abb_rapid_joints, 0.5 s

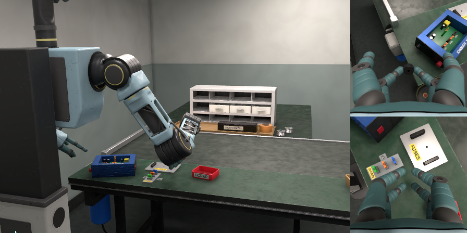R joints 4 31 -7 96 57 -76 33, 473 -238 64, 24 47 -85, 90 -44 1, 10, tips 19 -13 131, 19 13 131, -19 13 131, -19 -13 131. L joints -18 53 -22 127 19 -42 115, 420 193 101, 64 -30 -71, -43 -90 0, 112, tips 19 75 127, 19 -75 127, -19 -18 130, -19 18 130. Torso joints 742. Base. Camera -918 -730 591, 92 31 -22, 31 -95 -2
T_ROB_R: MoveAbsJ [4.0,31.0,-7.2,95.5,57.2,-76.2,32.8], vmax, fine, tool0;
T_ROB_R: g_MoveTo 10.0;
T_ROB_R: Set_thumb [18.6,-13.0,131.3];
T_ROB_R: Set_index [18.6,13.2,130.8];
T_ROB_R: Set_middle [-18.6,13.2,131.2];
T_ROB_R: Set_ring [-18.6,-13.1,130.8];
T_ROB_L: MoveAbsJ [-17.6,52.8,-22.1,127.4,18.5,-41.8,115.3], vmax, fine, tool0;
T_ROB_L: g_MoveTo 111.7;
T_ROB_L: Set_thumb [18.6,74.9,127.1];
T_ROB_L: Set_index [18.6,-74.8,127.2];
T_ROB_L: Set_middle [-18.6,-17.8,130.2];
T_ROB_L: Set_ring [-18.6,17.9,130.0];
Set_torso [742.2];
Set_base [0.0,0.0,0.0];

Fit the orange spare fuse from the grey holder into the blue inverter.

T_ROB_R: MoveAbsJ [12.2,28.8,-20.4,95.3,56.3,-86.8,25.9], vmax, fine, tool0;
T_ROB_R: g_MoveTo 10.4;
T_ROB_R: Set_index [18.6,13.6,130.9];
T_ROB_R: Set_middle [-18.6,13.8,130.9];
T_ROB_R: Set_ring [-18.6,-13.4,130.9];
T_ROB_L: Set_thumb [18.6,75.0,127.1];
T_ROB_L: Set_index [18.6,-75.1,127.0];
T_ROB_L: Set_middle [-18.6,-1.1,123.3];
T_ROB_L: Set_ring [-18.6,1.3,123.2];
Set_base [0.1,0.0,0.0];
